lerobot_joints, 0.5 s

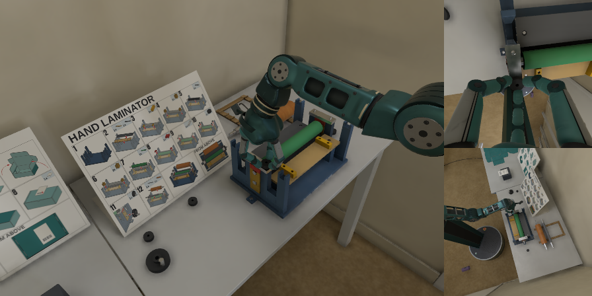R joints -35 29 67 25 -76 128, 461 298 156, -1 -14 -99, -8 -99 14, 21, tips 0 -21 152, 16 9 151, -15 9 151. Torso joints 828. Base. Camera -72 472 695, 75 -9 -66, -18 -98 -7
{"j1.pos": -34.6, "j2.pos": 28.9, "j3.pos": 67.4, "j4.pos": 25.0, "j5.pos": -76.4, "j6.pos": 127.6, "grip.pos": 14, "thumb_x.pos": 0.0, "thumb_y.pos": -21.1, "thumb_z.pos": 152.1, "index_x.pos": 15.9, "index_y.pos": 9.2, "index_z.pos": 150.8, "middle_x.pos": -15.1, "middle_y.pos": 8.7, "middle_z.pos": 151.1, "t1.pos": 828.0, "forward.pos": 0.0, "left.pos": 0.0, "turn_left.pos": 0.0}

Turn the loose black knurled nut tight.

{"j1.pos": -37.5, "j2.pos": 26.5, "j3.pos": 71.4, "j4.pos": 6.3, "j5.pos": -66.2, "j6.pos": 168.1, "grip.pos": 4, "thumb_x.pos": 0.0, "thumb_y.pos": -12.0, "thumb_z.pos": 148.3, "index_x.pos": 8.5, "index_y.pos": 4.6, "index_z.pos": 147.3, "middle_x.pos": -7.4, "middle_y.pos": 4.4, "middle_z.pos": 147.3, "t1.pos": 828.0, "forward.pos": 0.0, "left.pos": 0.0, "turn_left.pos": 0.0}
